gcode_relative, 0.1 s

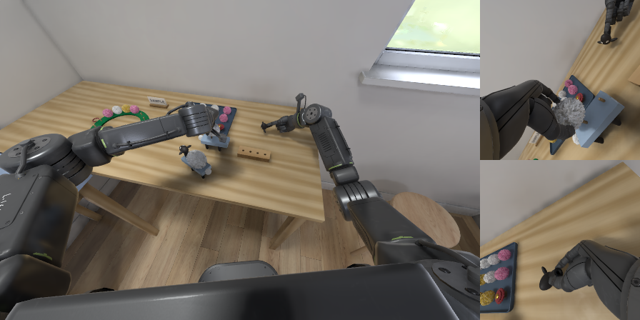R 668 -183 55, 17 91 -38, 67 -39 -63, 5, tips 14 27 105, 14 52 106, 5 37 55, -9 36 48, -18 35 44. L 599 68 118, 34 21 -92, -89 38 -24, 28, tips 13 -11 104, 13 -65 105, 5 -38 53, -9 -36 47, -18 -35 43. Base. Camera 129 -6 517, 61 -5 -79, -8 -100 0

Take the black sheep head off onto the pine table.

T1 G91 G1 X0.0 Y-0.1 Z-2.5 A0.1 B1.1 C0.0 S0.0
T2 G91 G1 X0.0 Y0.0 Z0.0 A0.0 B0.0 C0.0 S12.9
